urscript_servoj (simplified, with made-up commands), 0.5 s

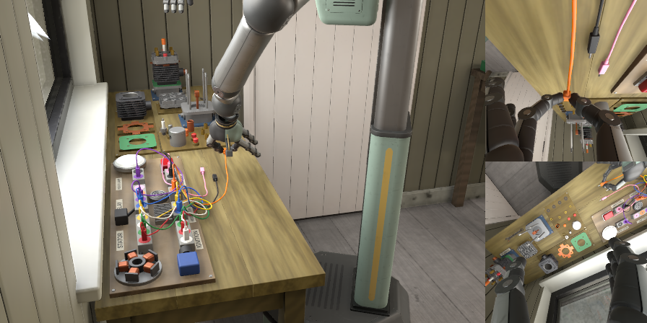R joints 127 -2 -118 79 -68 42 80, 546 40 455, 0 0 -100, 0 100 0, 126, tips 0 -75 145, 23 74 147, 0 74 147, -23 74 147. L joints 60 75 -114 113 -16 -1 -51, 357 251 73, 19 -54 -82, 95 30 2, 5, tips 0 13 144, 23 -95 136, 0 -10 145, -23 -89 140. Torso joints 910. Base. Camera -32 1587 686, 22 -88 -43, -97 -24 -1
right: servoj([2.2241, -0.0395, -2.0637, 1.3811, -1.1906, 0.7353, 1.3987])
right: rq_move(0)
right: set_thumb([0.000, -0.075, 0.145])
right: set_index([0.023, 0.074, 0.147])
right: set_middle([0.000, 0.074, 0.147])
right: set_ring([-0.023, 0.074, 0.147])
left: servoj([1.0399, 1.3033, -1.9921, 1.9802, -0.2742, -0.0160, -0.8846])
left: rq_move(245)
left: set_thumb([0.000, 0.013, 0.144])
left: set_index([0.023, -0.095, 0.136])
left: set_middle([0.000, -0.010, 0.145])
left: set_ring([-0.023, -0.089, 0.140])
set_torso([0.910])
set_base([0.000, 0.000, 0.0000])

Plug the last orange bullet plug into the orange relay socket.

right: servoj([2.2237, -0.0401, -2.0642, 1.3800, -1.1903, 0.7354, 1.3982])
left: servoj([1.4095, 1.1941, -1.9101, 2.0191, -1.0257, -0.1962, -0.5508])
left: rq_move(255)
left: set_thumb([0.000, -0.012, 0.130])
left: set_index([0.023, -0.081, 0.143])
left: set_middle([0.000, 0.025, 0.123])
left: set_ring([-0.023, -0.084, 0.142])
set_base([0.000, 0.000, -0.0002])
